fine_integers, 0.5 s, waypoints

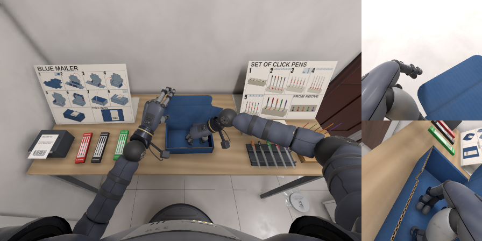R 460 -76 17, 6 1 -100, 1 100 1, 29, tips 14 24 123, 23 69 124, 6 67 125, -10 42 58, -22 41 53. L 519 46 226, 83 -40 -39, -35 17 -92, 96, tips 15 12 123, 24 -106 124, 7 -106 125, -10 -41 66, -22 -39 59. Base. Head 0 54. Camera 117 1 672, 59 0 -81, 0 -100 0
46017,-7636,1696,91,30824,93,2880,1435,2419,12346,2313,6858,12433,649,6740,12478,-1003,4228,5777,-2160,4077,5258,51939,4589,22630,-11767,18779,-12497,9600,1463,1229,12294,2366,-10575,12430,673,-10632,12533,-970,-4051,6611,-2168,-3933,5906,0,0,0,-17,9484

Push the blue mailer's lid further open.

45834,-8018,-299,28,30916,32,1337,1538,3298,12241,2314,6493,12428,650,6597,12440,-999,4225,5762,-2131,4083,5256,57400,2838,20177,-12162,19372,-11938,9600,1462,934,12343,2366,-10275,12480,673,-10332,12533,-971,-4053,6624,-2154,-3934,5909,-1,1,1,-20,9479
